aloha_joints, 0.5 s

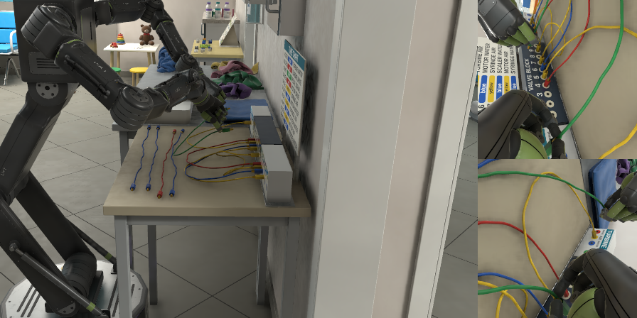R joints 52 26 -71 100 35 -59 -33, 521 -15 84, 61 -20 -76, 4 97 -22, 0, tips 17 36 106, 19 54 108, 7 45 63, -10 43 56, -22 42 51. L joints 97 53 -135 107 -3 -15 42, 523 220 86, 61 16 -77, -23 97 1, 0, tips 18 -38 106, 19 -55 108, 6 -45 64, -10 -43 57, -22 -42 52. Torso joints 467. Base. Camera 467 -1667 597, 6 94 -34, 100 -5 3
[1.693, 0.931, -2.355, 1.864, -0.047, -0.255, 0.725, 0.00, 0.018, -0.038, 0.106, 0.019, -0.055, 0.108, 0.006, -0.045, 0.064, -0.010, -0.043, 0.057, -0.022, -0.042, 0.052, 0.900, 0.449, -1.233, 1.745, 0.619, -1.022, -0.577, 0.00, 0.017, 0.036, 0.106, 0.019, 0.054, 0.108, 0.007, 0.045, 0.063, -0.010, 0.043, 0.056, -0.022, 0.042, 0.051, 0.467, 0.000, 0.000, 0.000]

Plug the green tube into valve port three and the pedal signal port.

[1.724, 0.734, -2.394, 1.454, 0.005, 0.266, 0.739, 0.00, 0.019, -0.043, 0.104, 0.020, -0.050, 0.106, 0.006, -0.045, 0.064, -0.011, -0.044, 0.056, -0.022, -0.041, 0.052, 1.048, 0.130, -1.231, 1.273, 0.803, -0.992, -0.740, 0.00, 0.018, 0.041, 0.104, 0.020, 0.050, 0.106, 0.007, 0.044, 0.063, -0.010, 0.043, 0.056, -0.021, 0.042, 0.052, 0.467, 0.000, 0.000, 0.000]
